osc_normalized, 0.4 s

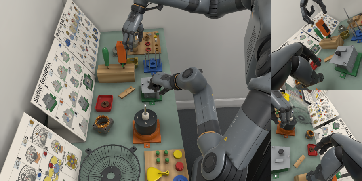R 575 -161 252, 0 0 -100, 36 93 0, 62, tips 17 7 124, 27 86 125, 6 86 125, -13 40 66. L 435 13 152, 29 -12 -95, -88 35 -31, 9, tips 17 -29 123, 25 -64 125, 6 -44 75, -13 -40 67. Base. Camera 275 794 933, 22 -68 -70, -96 -26 -6

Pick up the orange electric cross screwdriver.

[0.227, -0.100, 0.057, -0.003, -0.005, 0.438, -0.29, 0.000, 0.000, 0.000, 0.000, 0.000, 0.000, 0.000, 0.000, 0.000, 0.000, 0.000, 0.000, 0.000, 0.000, 0.000, 0.000, 0.000, 0.000, 0.82, 0.000, 0.000, 0.000, 0.000, 0.000, 0.000, 0.000, 0.000, 0.000, 0.000, 0.000, 0.000, 0.000, 0.000, 0.000]
